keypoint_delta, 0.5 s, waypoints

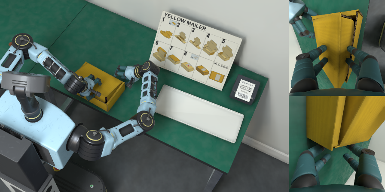R -64 1650 1099, -71 67 22, -64 -74 20, 33, tips 18 -25 131, 19 25 131, -19 25 131, -19 -25 131. L -183 1580 985, 28 84 46, -44 54 -72, 48, tips 18 32 131, 19 -32 132, -19 -32 131, -19 31 131. Base. Camera 1692, 4 86 51, 100 -4 0

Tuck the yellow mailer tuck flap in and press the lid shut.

R499499500504503499498497501t500500500i500503500m500500500r500500500 L511492517454515425478541467t501509500i500492500m500492499r500510500 B500500500
